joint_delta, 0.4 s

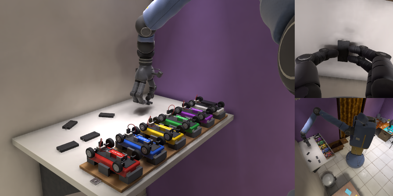R joints 3 122 -56 90 -38 31 34, 327 -1006 852, -1 -1 -100, 58 81 -2, 25, tips 0 -26 159, 15 21 160, -15 22 160. Torso joints 588. Base. Camera 356 109 1231, -4 -95 -31, -100 3 3

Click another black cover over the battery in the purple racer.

R583588417594512512511485t500507497i500495498m500495498 B500500500
